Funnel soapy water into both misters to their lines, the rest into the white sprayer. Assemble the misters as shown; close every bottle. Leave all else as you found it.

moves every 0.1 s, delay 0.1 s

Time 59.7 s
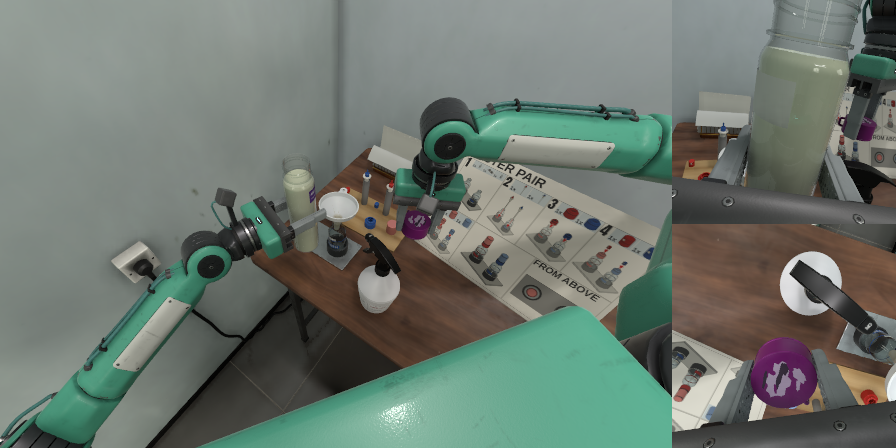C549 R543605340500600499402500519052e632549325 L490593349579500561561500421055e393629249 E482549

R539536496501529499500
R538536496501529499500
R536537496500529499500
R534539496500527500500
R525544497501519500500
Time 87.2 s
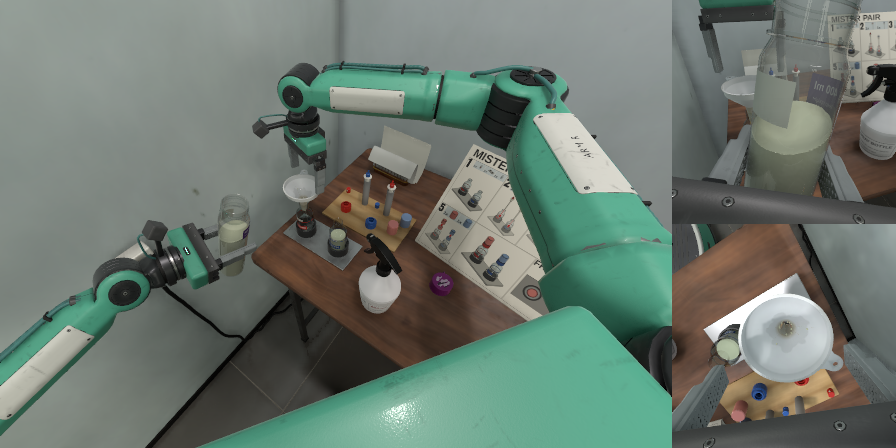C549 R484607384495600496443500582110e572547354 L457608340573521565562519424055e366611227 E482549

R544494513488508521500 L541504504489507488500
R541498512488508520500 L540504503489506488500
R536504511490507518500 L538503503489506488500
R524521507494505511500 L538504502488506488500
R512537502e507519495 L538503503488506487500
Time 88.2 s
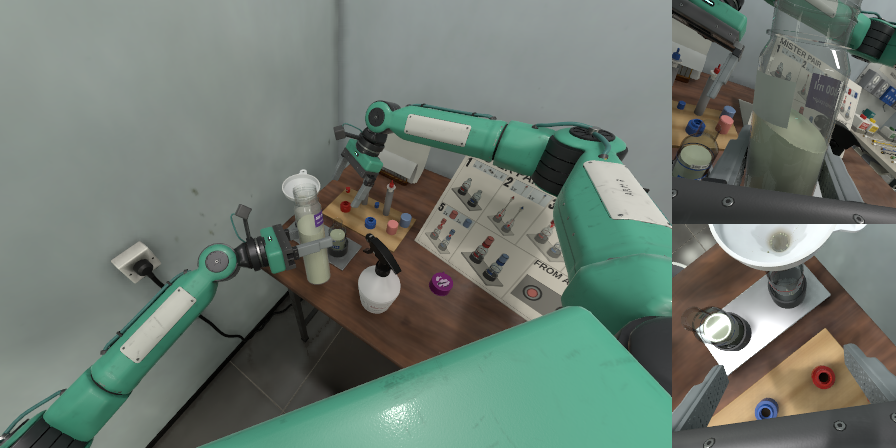C549 R505626392459589479455500589110e600565345 L497613345592503539537461416055e393629248 E482549

L507498500498501497500
L499498498
hold
hold
R500499499
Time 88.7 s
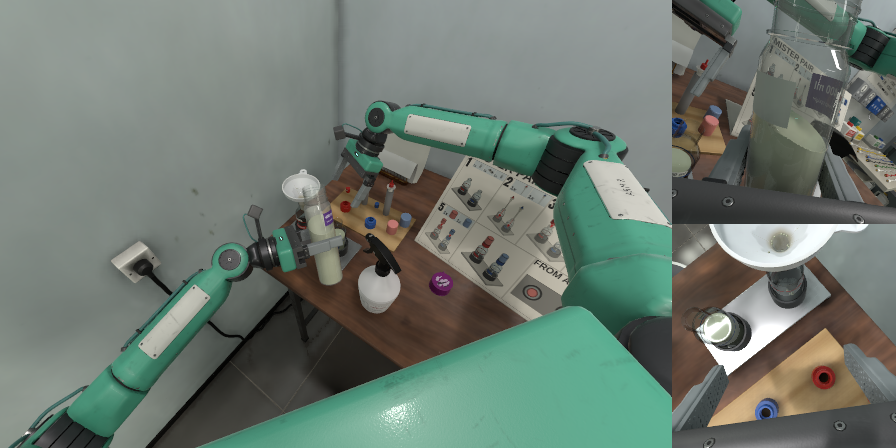C549 R505625392459589479455500589110e600565345 L501613346593500537534457416055e399632250 E482549

R499499499 L499498499
R498499499
hold
hold
R499498498
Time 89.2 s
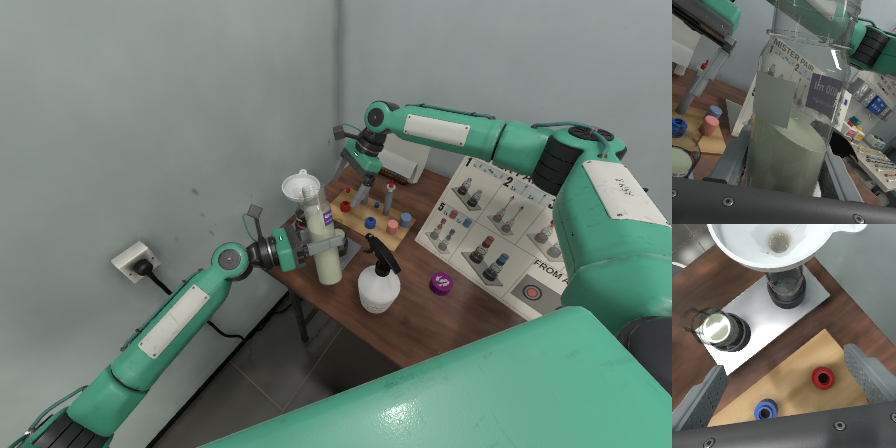C549 R505626392459589479455500589110e600565345 L501613346593500537534457416055e398632250 E482549

hold
L498499502497500499500
L495500507491500497500
L495500509487500495500
L495500509486500495500
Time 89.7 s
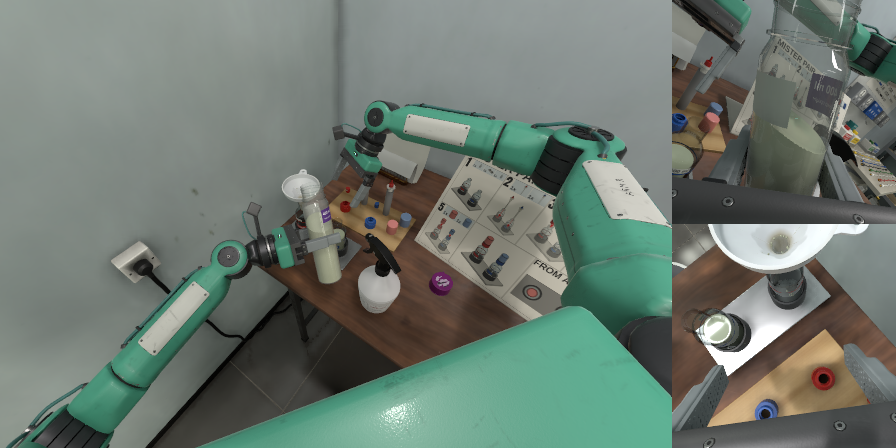C549 R505625392459589479455500589110e600565345 L499614348593500537532449420055e398631251 E482549

L497498507486500495500
L497497506486500495500
L497496505486500495500e495492508
L496495505485499495500
L496496505485499495500
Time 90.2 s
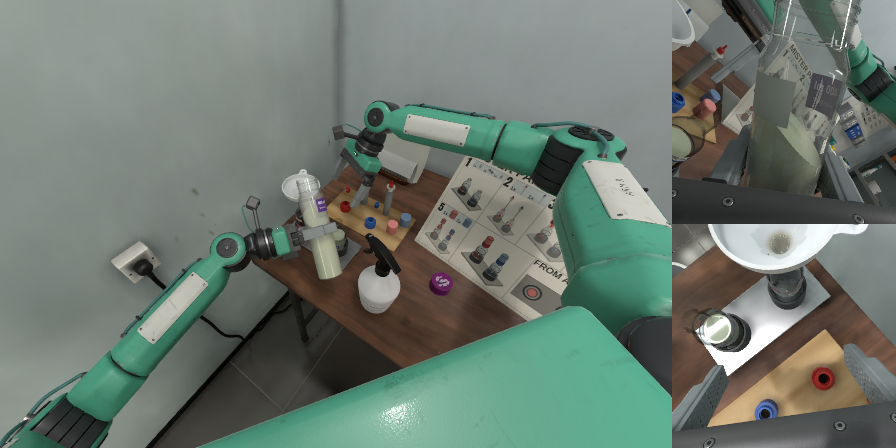C549 R505625392459589479455500589110e600565345 L498613352593500537526428436055e397629254 E482549

L498497504486500495500
L498497504486500495500
L498496503486500495500e495493508
L498494502486500495500e485482513
L498492501486500495500e475469519
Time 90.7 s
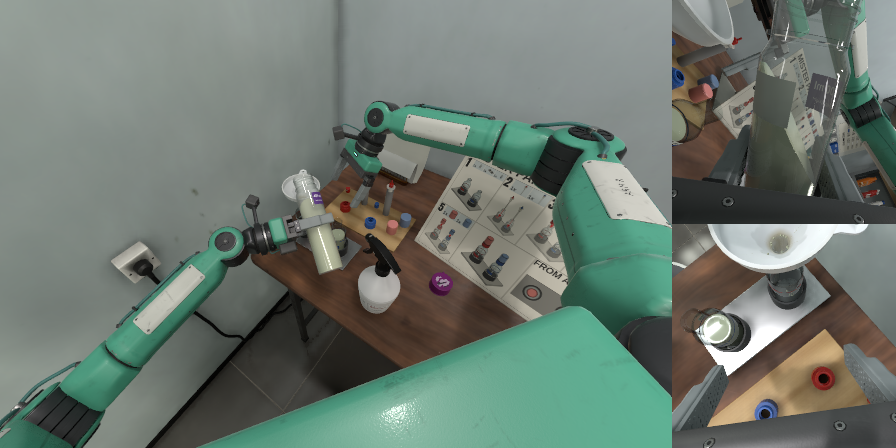C549 R505625392459589479455500589110e600565345 L497612354593500538518411457055e395625257 E482549

L498492500487500495500e475466520
L499493499490500496500e481472516
L499493498492500497500e487479512
L499494498494500498500e491485508
L499495498495500498500e495490506
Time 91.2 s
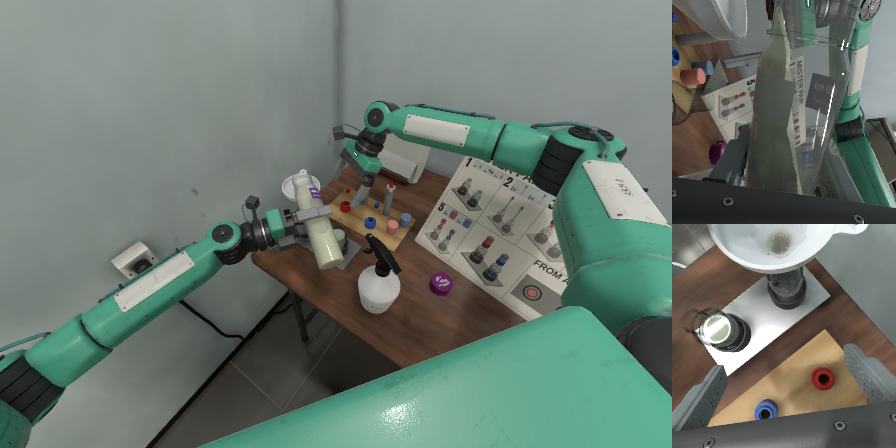C549 R505626391459589479455500589110e600565345 L497609355593500538510404475055e384611265 E482549

L500495499496500499500e497492505
L500496498497500499500e498494504
L500496498498500499500e499495503
L499497499498500499500e499496503
L499497499498500499500
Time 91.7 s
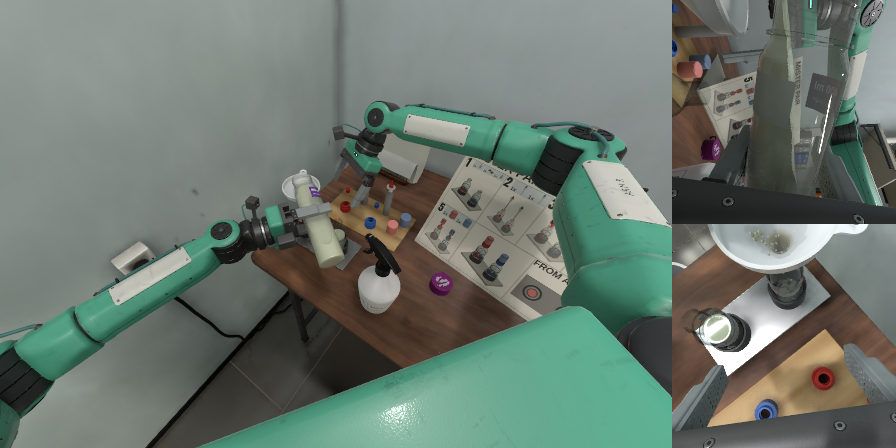C549 R505626392459589479455500589110e600565345 L497608355593500538508402480055e381607267 E482549

L499498499498500499500
hold
L500497498499500500500
hold
hold
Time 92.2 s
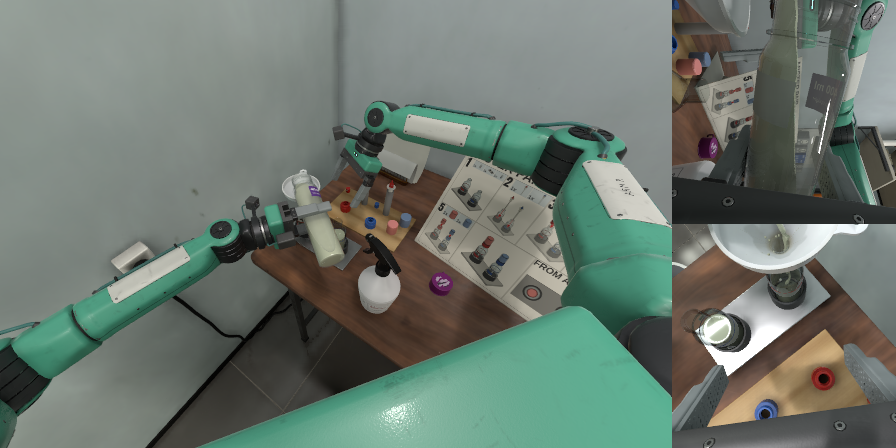C549 R505626391459589479455500589110e600565345 L497607355593500538507402483055e381606268 E482549

hold
L499498499499500499500
hold
L500498499
L500497499499500500500
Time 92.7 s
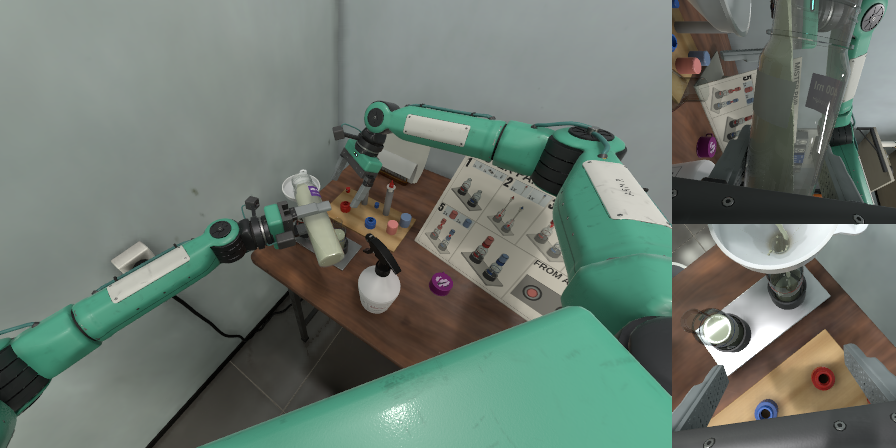C549 R505626392459589479455500589110e600565345 L497607355593500538506402484055e381606268 E482549

hold
hold
hold
hold
L500498498499500500500
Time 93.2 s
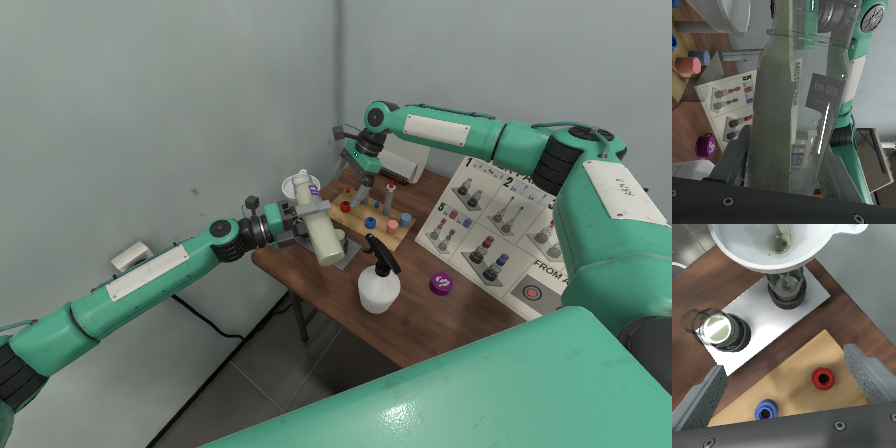C549 R505626391459589479455500589110e600565345 L497607355593500538506401485054e380605268 E482549

hold
hold
hold
hold
hold
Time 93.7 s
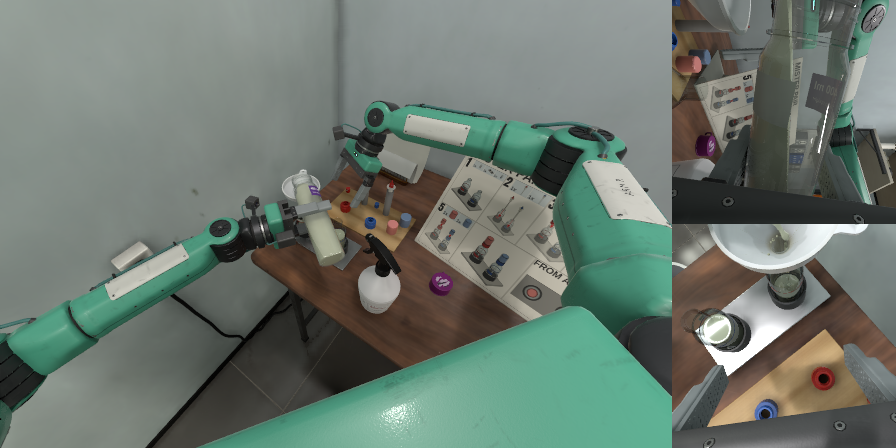C549 R505626391459589479455500589110e600565345 L497607355593500538506401485054e380604269 E482549

hold
hold
hold
hold
hold
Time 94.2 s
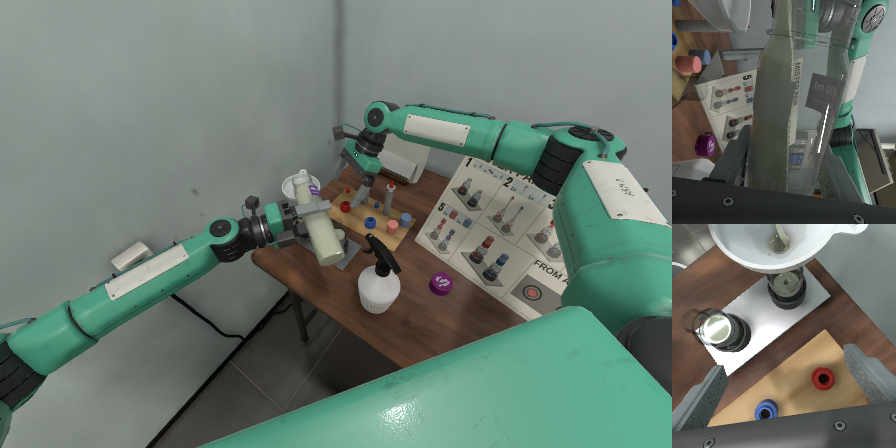C549 R505626392459589479455500589110e600565345 L497607355593500538506401485054e380604269 E482549

hold
L499498499
L499498499499500499500
hold
hold
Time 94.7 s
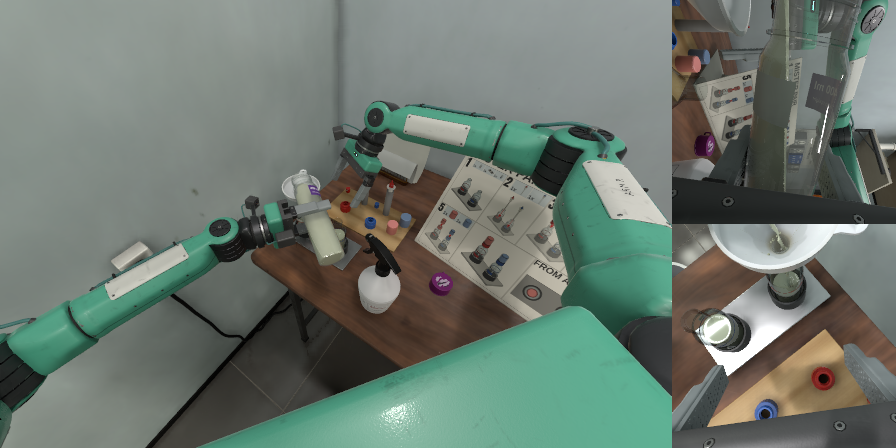C549 R505626392459589479455500589110e600565345 L497607355593500538506401486054e380604269 E482549

hold
hold
L500499499501500500500
hold
hold
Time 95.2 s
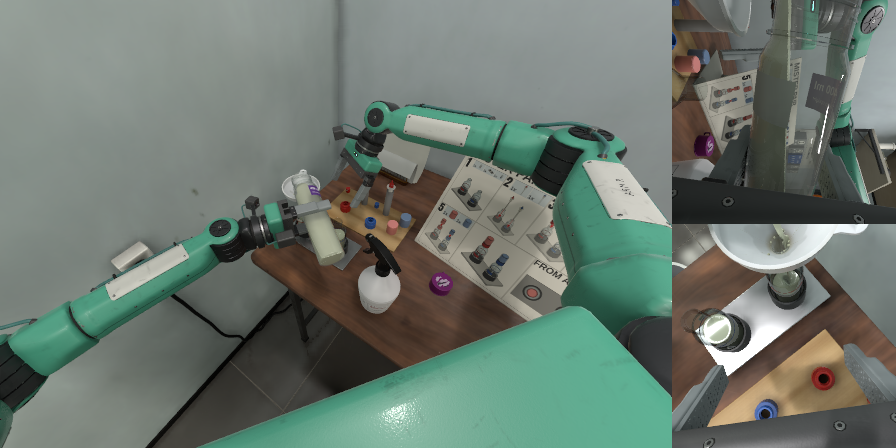C549 R505626392459589479455500589110e600565345 L497607355593500538506401485054e380604268 E482549

hold
hold
hold
hold
hold
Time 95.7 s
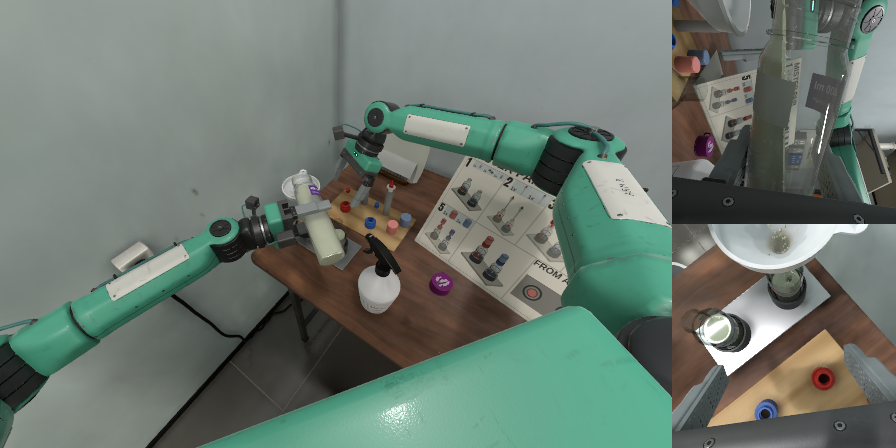C549 R505626392459589479455500589110e600565345 L497607355593500538506401485054e380605268 E482549

hold
hold
hold
hold
L500498498499500500500
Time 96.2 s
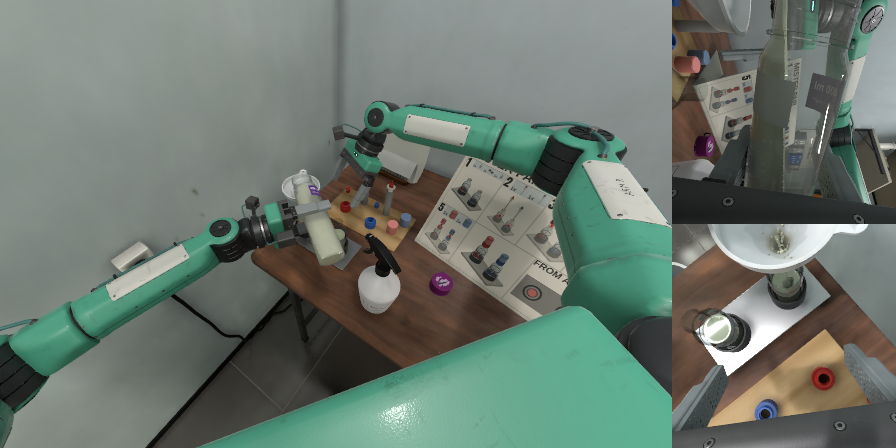C549 R505626392459589479455500589110e600565345 L497607355593500538506401485054e380605268 E482549

hold
hold
hold
hold
hold
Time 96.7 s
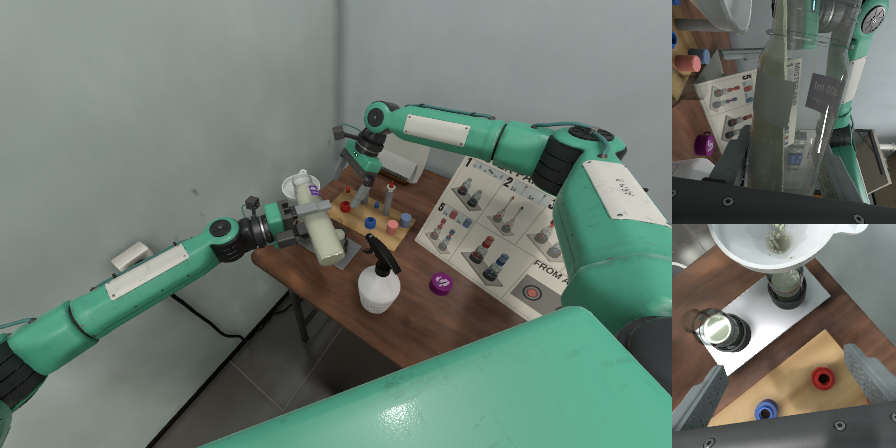C549 R505626392459589479455500589110e600565345 L497607355593500538506401486054e380604269 E482549

hold
hold
hold
hold
hold
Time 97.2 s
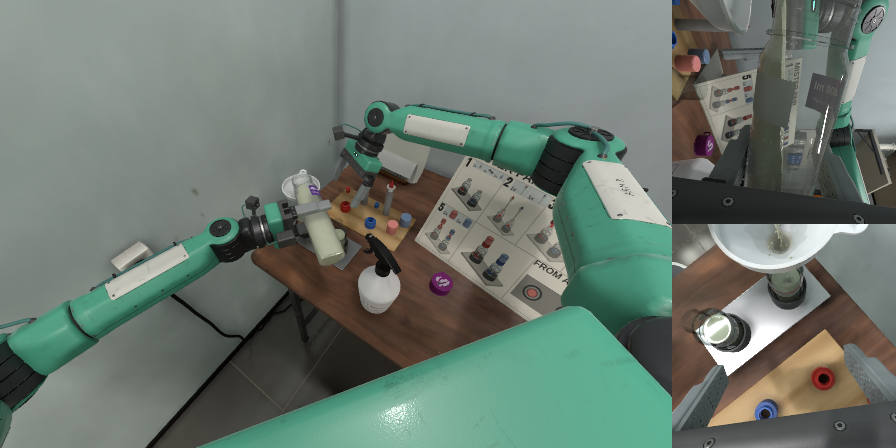C549 R505626392459589479455500589110e600565345 L497607355593500538506401486054e380604269 E482549

hold
L499498499
hold
hold
hold
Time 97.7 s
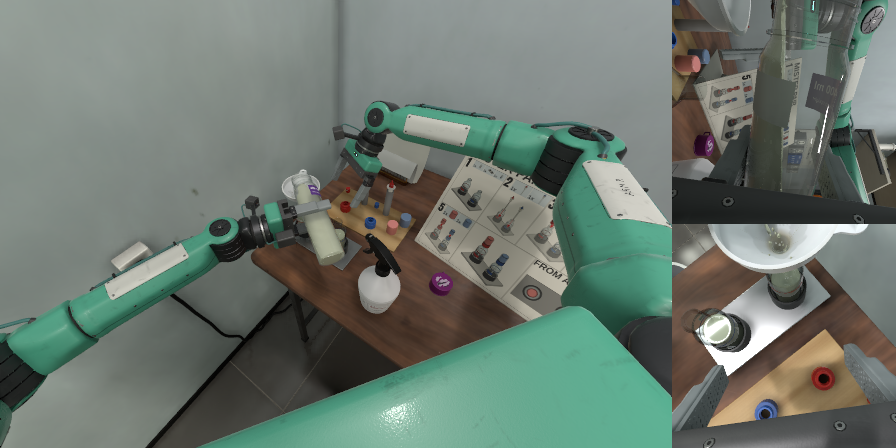C549 R505626392459589479455500589110e600565345 L497606355593500538506401486054e380604269 E482549

hold
hold
hold
hold
hold
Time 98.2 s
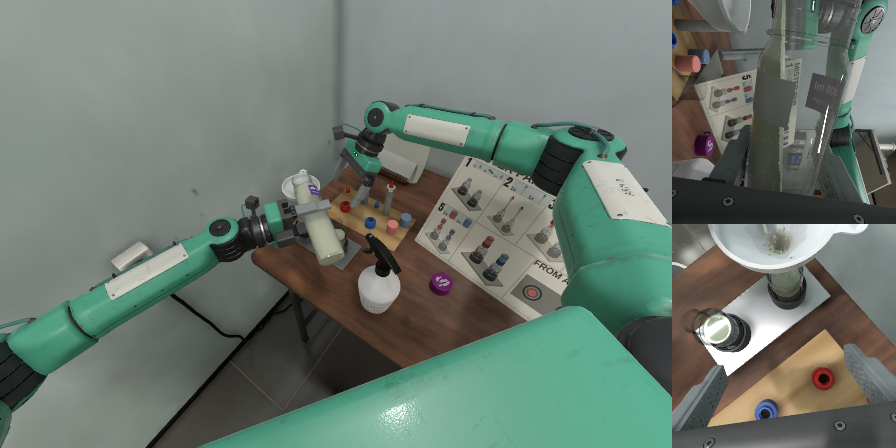C549 R505626392459589479455500589110e600565345 L497606355593500538506401486054e380604269 E482549

hold
hold
L500498498499500500500
hold
hold
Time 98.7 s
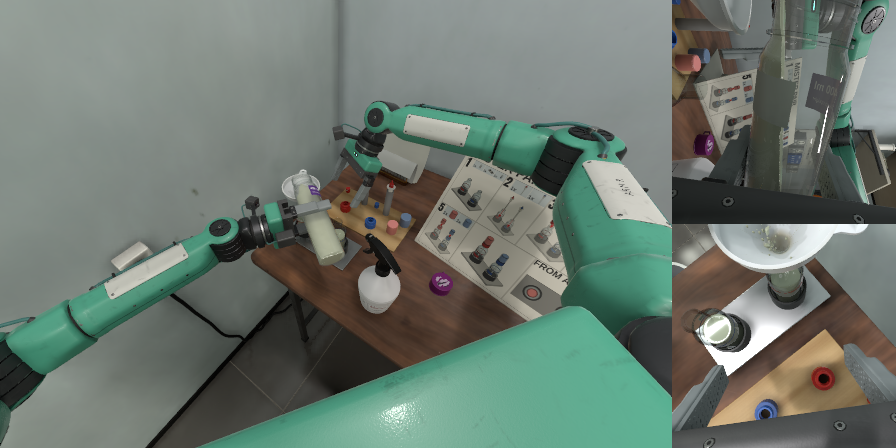C549 R505626392459589479455500589110e600565345 L497606355593500538506401487054e380603269 E482549

hold
hold
hold
hold
hold
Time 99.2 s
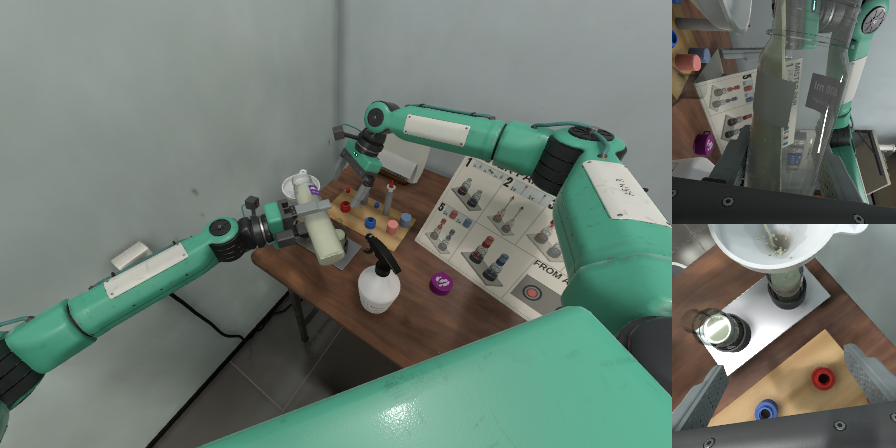C549 R505626392459589479455500589110e600565345 L497606355593501538506401487054e379603269 E482549

L500499499501500500500
L500502499505500501500
L499506499509500503500
L499508499511500504500
L499507499510500504500
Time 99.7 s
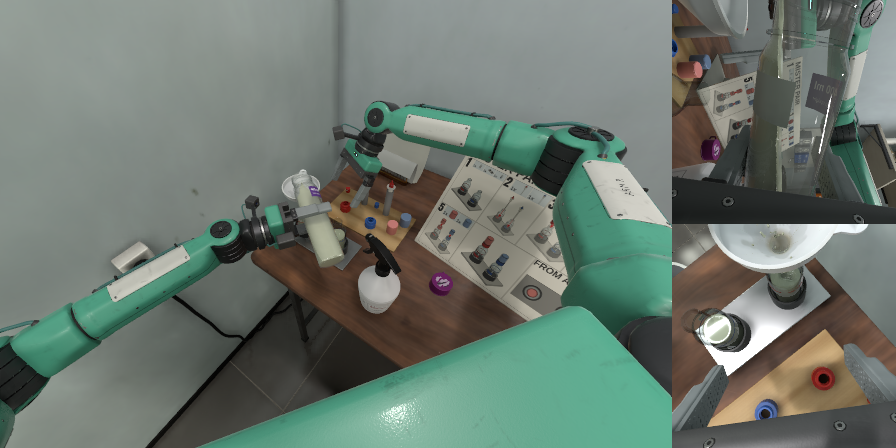C549 R505626392459589479455500589110e600565345 L497608355593500538509403478054e380605268 E482549

L500503499506500502500
L500501499
hold
hold
hold
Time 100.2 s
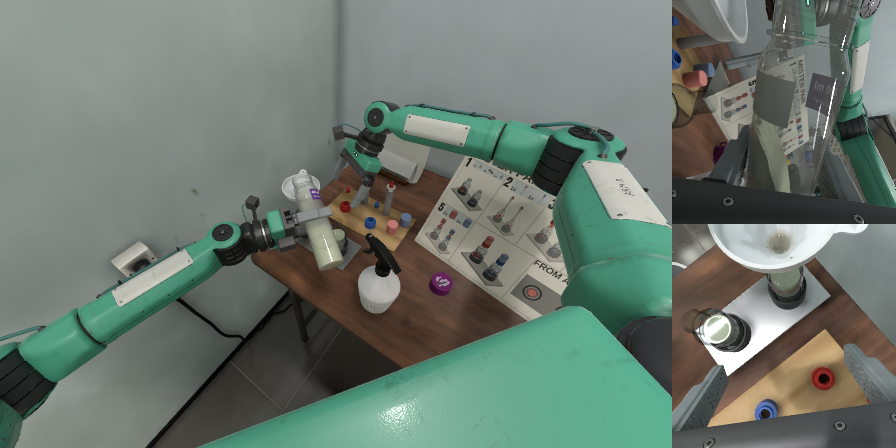C549 R505626392459589479455500589110e600565345 L497610355593500538512405471054e382608267 E482549

hold
hold
hold
hold
hold
